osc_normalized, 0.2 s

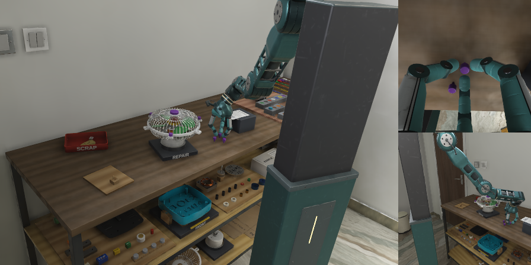R 531 -48 847, 0 0 -100, -10 -100 0, 22, tips 0 -19 152, 16 9 152, -17 10 153. Base. Camera -718 627 1530, 82 -37 -44, -38 -92 7

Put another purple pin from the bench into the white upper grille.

[-0.003, 0.001, -0.006, 0.000, 0.000, 0.000, 0.70, 0.000, 0.000, 0.000, 0.000, 0.000, 0.000, 0.000, 0.000, 0.000, 0.000, 0.000, 0.000]
